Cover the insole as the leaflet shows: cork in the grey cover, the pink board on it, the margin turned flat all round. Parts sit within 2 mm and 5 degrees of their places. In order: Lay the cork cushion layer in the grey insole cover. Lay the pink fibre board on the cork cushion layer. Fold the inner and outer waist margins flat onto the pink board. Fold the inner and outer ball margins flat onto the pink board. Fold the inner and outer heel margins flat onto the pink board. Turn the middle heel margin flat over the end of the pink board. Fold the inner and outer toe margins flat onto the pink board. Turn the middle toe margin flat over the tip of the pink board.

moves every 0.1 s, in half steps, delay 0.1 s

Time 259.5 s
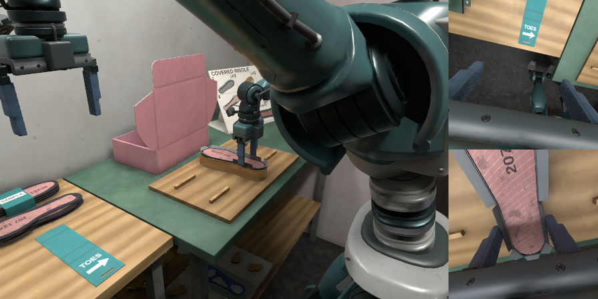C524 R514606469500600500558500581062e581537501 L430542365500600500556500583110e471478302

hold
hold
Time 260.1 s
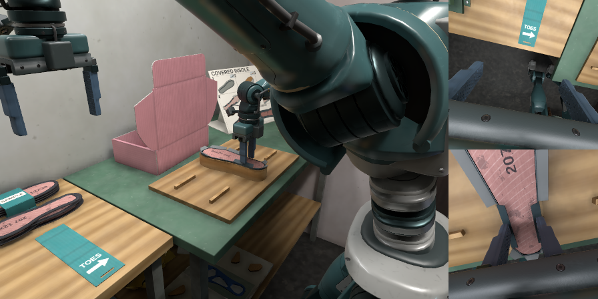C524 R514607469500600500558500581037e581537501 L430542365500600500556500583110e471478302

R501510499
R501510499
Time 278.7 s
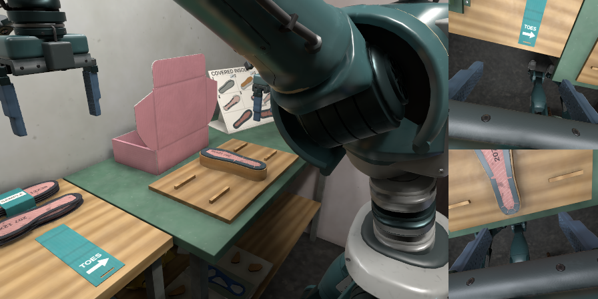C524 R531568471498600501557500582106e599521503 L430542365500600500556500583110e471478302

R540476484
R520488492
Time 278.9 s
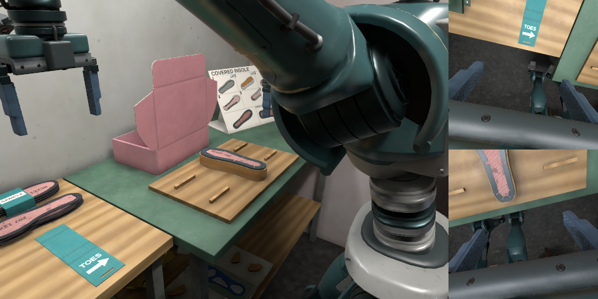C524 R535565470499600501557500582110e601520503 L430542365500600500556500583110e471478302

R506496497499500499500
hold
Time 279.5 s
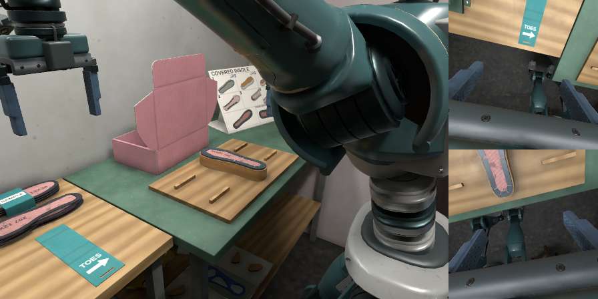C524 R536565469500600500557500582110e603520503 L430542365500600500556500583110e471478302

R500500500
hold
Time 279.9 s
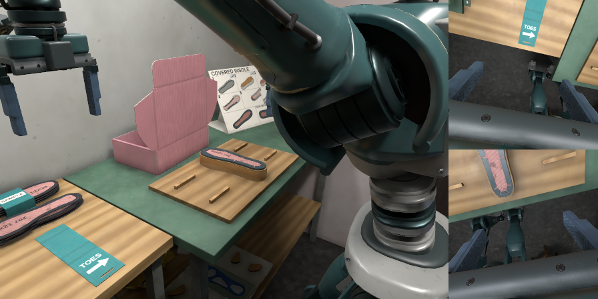C524 R536565469500600500557500582110e603520503 L430542365500600500556500583110e471478302

done
